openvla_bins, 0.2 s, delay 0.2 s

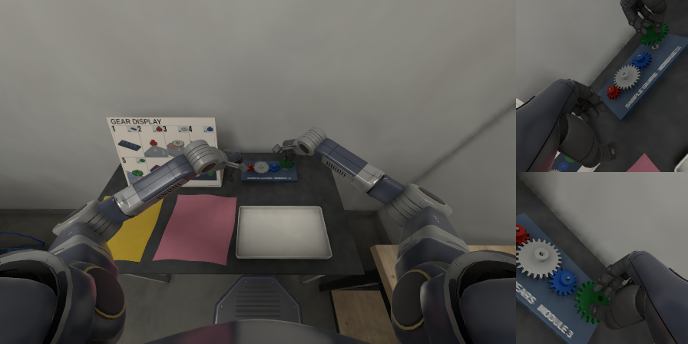R 128 -52 758, 1 61 79, -21 -77 60, 14, tips 16 32 124, 22 60 126, 4 61 125, -13 54 121, -28 56 109. L -86 4 660, 3 60 80, -32 76 -56, 46, tips 15 -16 124, 21 -77 126, 4 -77 125, -12 -78 122, -28 -80 109. Base. Head 0 53. Camera 667, 0 -60 -80

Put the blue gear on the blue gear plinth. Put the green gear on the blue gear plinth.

128 128 128 128 128 128 1 128 128 128 128 128 128 128 128 128 128 128 128 128 128 128 99 140 110 128 125 126 124 128 128 128 128 128 128 128 128 128 128 128 128 128 128 128 128 128 128 128 128
